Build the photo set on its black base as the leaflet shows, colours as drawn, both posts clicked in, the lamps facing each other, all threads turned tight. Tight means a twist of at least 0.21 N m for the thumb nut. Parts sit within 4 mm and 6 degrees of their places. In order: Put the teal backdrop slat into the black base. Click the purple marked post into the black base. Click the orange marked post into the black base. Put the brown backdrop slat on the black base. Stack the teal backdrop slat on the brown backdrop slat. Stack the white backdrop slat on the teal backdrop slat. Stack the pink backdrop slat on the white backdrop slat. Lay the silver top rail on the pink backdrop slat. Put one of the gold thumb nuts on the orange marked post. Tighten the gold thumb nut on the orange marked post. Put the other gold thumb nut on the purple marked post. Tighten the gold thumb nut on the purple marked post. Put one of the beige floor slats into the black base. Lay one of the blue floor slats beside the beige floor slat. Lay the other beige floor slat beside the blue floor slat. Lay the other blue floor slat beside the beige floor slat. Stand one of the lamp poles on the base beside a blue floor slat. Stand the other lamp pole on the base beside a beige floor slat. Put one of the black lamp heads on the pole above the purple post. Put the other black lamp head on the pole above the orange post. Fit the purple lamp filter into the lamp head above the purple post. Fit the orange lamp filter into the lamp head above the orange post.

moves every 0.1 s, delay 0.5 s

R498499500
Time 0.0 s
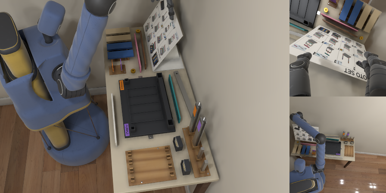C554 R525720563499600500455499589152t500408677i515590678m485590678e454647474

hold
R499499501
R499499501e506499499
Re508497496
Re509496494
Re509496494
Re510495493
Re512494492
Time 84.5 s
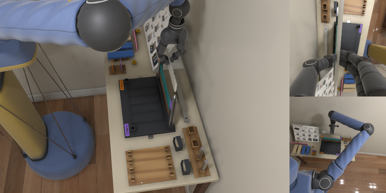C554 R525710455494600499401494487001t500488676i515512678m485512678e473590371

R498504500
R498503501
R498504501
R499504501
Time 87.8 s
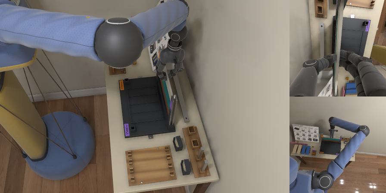C554 R525739455491600499401491487001t500488676i515512678m485512678e480608374

hold
Rt500515493i500488495m500488495
Rt500499500i500499500m500499500
Rt500498500i500501500m500501500
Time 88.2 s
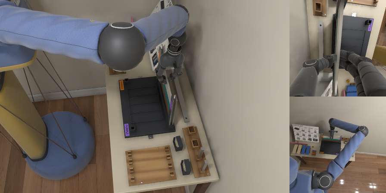C554 R525745455491600499401491487001t500488676i515512678m485512678e481611374

Rt500498500i500503500m500503500
Rt500497500i500504500m500504500
R499496501t500492500i500508500m500508500
R500486501t500487500i500512500m500512500
R499475502
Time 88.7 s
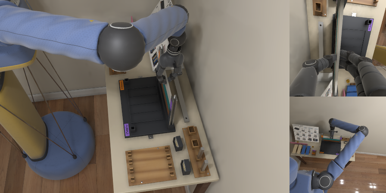C554 R525745455491600499401491487003t500487676i515512678m485512678e481611374

R495467507e497483502
R488463515
R477465529
R467472541
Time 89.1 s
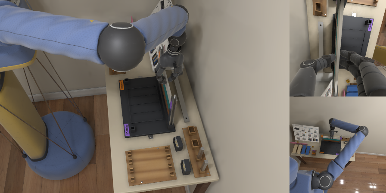C554 R525744455491600499401491487015t500481676i515518678m485518678e481611374

R462481550499500501500e510490528
R464489553e513493534
R467497556500500502500e516501541
R471503558e517505544
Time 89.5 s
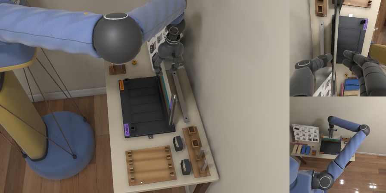C554 R522730460492600499401492487032t500472676i515527678m485527678e479604374

R475508560500500502500e518510550
R480511560500500502500e516511552
R483515561
R487518561501500502500
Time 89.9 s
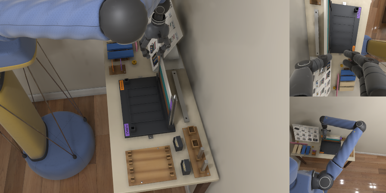C554 R508723481492600498401491487032t500472676i515527678m485527678e483598385

R490520560
R491522559500500501500e508520557
R492524559500500501500e505521559
R493525559501500501500e502524557
